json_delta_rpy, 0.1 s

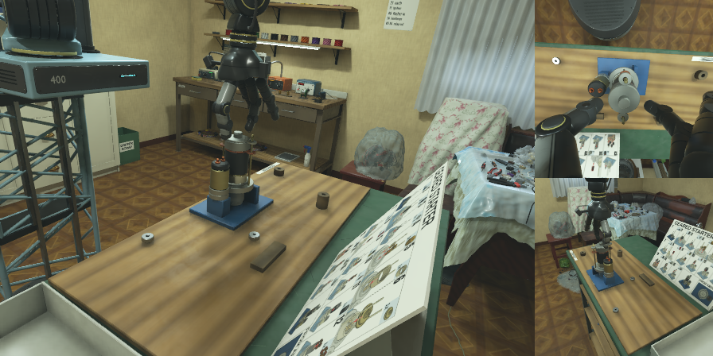R 551 116 235, 0 2 -100, 11 99 2, 69, tips 0 -47 175, 30 124 157, 0 45 178, -30 124 157. Base. Camera 913 -564 426, -35 86 -38, 91 41 10

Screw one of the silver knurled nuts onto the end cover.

{"arm": {"position": {"x": 0.3, "y": -0.2, "z": 8.1}}}
